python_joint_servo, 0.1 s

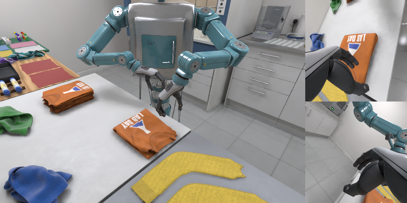R joints 45 39 -70 126 47 -39 7, 339 30 929, 7 39 -92, 29 87 40, 56, tips 15 12 125, 21 81 125, 4 84 125. L joints 71 31 -69 86 74 -73 -22, 521 125 922, -3 25 -97, -32 91 25, 58, tips 15 -11 124, 21 -82 125, 4 -84 125. Torso joints 329. Base. Camera 1145 164 1364, -83 -16 -54, -19 98 0
right.servo_j([0.793, 0.677, -1.229, 2.203, 0.812, -0.677, 0.127])
right.gripper.move(0.056)
right.move_thumb(0.015, 0.012, 0.125)
right.move_index(0.021, 0.081, 0.125)
right.move_middle(0.004, 0.084, 0.125)
left.servo_j([1.240, 0.543, -1.208, 1.507, 1.288, -1.277, -0.385])
left.gripper.move(0.058)
left.move_thumb(0.015, -0.011, 0.124)
left.move_index(0.021, -0.082, 0.125)
left.move_middle(0.004, -0.084, 0.125)
torso.move(0.329)
base.move(0.000, 0.000, 0.000)

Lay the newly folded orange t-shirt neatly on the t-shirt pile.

right.servo_j([0.759, 0.788, -1.190, 2.304, 0.783, -0.697, 0.171])
right.gripper.move(0.051)
right.move_thumb(0.015, 0.016, 0.125)
right.move_index(0.021, 0.078, 0.125)
right.move_middle(0.004, 0.081, 0.125)
left.servo_j([1.203, 0.583, -1.175, 1.582, 1.250, -1.214, -0.256])
left.gripper.move(0.050)
left.move_thumb(0.015, -0.018, 0.124)
left.move_index(0.021, -0.078, 0.125)
left.move_middle(0.004, -0.081, 0.125)
